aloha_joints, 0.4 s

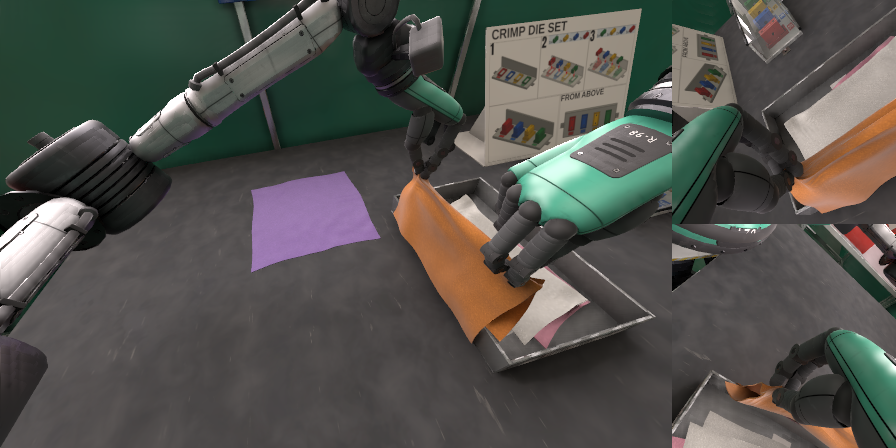R joints 105 62 -65 119 130 -88 -52, 388 -133 132, 0 0 -100, -42 91 0, 0, tips 15 50 123, 24 62 125, 6 62 123, -10 43 56, -22 42 51. L joints 107 25 -68 91 89 -76 0, 558 -41 135, -1 2 -100, -42 91 3, 0, tips 12 -45 122, 24 -48 125, 6 -58 123, -10 -43 56, -22 -42 51. Torso joints 112. Base. Head 12 28. Camera 225 19 339, 67 18 -72, 20 -98 -7
[1.863, 0.438, -1.185, 1.586, 1.550, -1.328, 0.006, 0.00, 0.012, -0.045, 0.122, 0.024, -0.048, 0.125, 0.006, -0.058, 0.123, -0.010, -0.043, 0.056, -0.022, -0.042, 0.051, 1.826, 1.089, -1.138, 2.080, 2.269, -1.528, -0.913, 0.00, 0.015, 0.050, 0.123, 0.024, 0.062, 0.125, 0.006, 0.062, 0.123, -0.010, 0.043, 0.056, -0.022, 0.042, 0.051, 0.112, 0.000, 0.000, 0.000, 0.210, 0.488]

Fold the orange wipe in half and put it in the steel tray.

[1.858, 0.305, -1.226, 1.443, 1.504, -1.310, -0.015, 0.00, 0.017, -0.060, 0.115, 0.020, -0.037, 0.120, 0.005, -0.054, 0.121, -0.011, -0.042, 0.056, -0.021, -0.042, 0.051, 1.765, 1.156, -1.141, 2.039, 2.247, -1.562, -1.034, 0.00, 0.018, 0.066, 0.116, 0.023, 0.053, 0.122, 0.006, 0.057, 0.121, -0.010, 0.042, 0.056, -0.022, 0.041, 0.051, 0.112, 0.000, 0.000, 0.000, 0.210, 0.488]
